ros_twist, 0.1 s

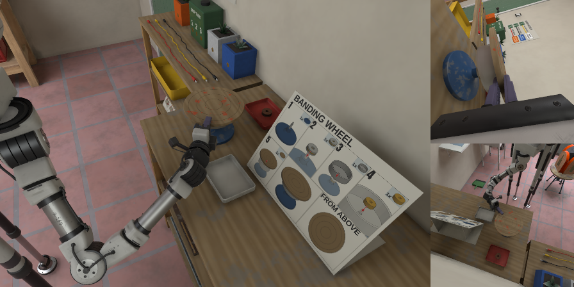R 743 151 126, 31 95 1, 0 -1 100, 10. Base. Camera 680 -591 766, 8 70 -71, 99 -12 0

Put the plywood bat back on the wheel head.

twist: {linear: {x: 0.000, y: 0.000, z: 0.000}, angular: {x: 0.00, y: 0.00, z: 0.00}}
gripper: {position: 0.000}
cmd_vel: {linear: {x: 0.000, y: 0.000}, angular: {z: 0.00}}
